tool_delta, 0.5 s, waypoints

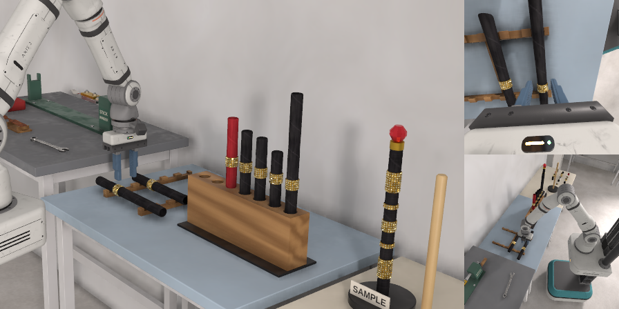R -268 638 1889, 0 100 0, -75 0 -66, 37. Camera 720, 1 29 96, 100 -3 0

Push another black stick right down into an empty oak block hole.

R500500542500500500500
